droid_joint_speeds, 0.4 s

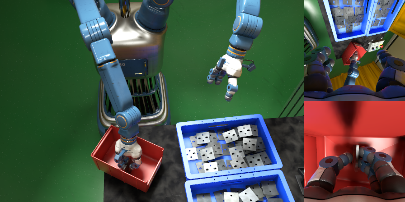R joints -18 81 -12 60 139 -27 -9, 666 -16 602, 42 -6 -91, -51 -85 -17, 8, tips 0 -15 115, 15 16 117, -15 16 117. L joints 70 36 69 98 138 -48 11, 521 332 875, 41 -29 -87, 91 14 38, 96, tips 0 60 116, 15 -58 117, -15 -58 118. Torso joints 8. Camera 1114 42 1637, -58 4 -81, 8 100 0

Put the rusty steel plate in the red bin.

[-0.12, -0.25, -0.04, 0.33, -0.04, 0.04, 0.11, 0.66, 0.000, -0.025, 0.002, 0.000, 0.018, 0.000, 0.000, 0.017, 0.000, 0.00, 0.00, 0.00, 0.00, 0.00, 0.00, 0.00, 0.16, 0.000, 0.000, 0.000, 0.000, 0.000, 0.000, 0.000, 0.000, 0.000, 0.000]
